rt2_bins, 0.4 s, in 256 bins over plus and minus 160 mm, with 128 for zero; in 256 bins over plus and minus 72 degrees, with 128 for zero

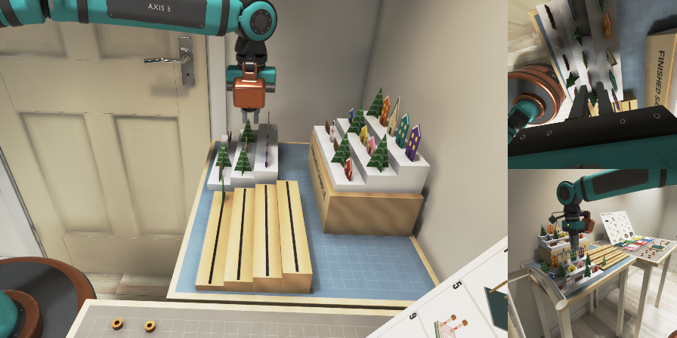R 592 477 152, 0 1 -100, 96 28 0, 16. Camera 837 -243 475, -26 81 -53, 95 32 2

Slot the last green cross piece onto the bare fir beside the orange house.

0 125 44 115 128 128 129 217
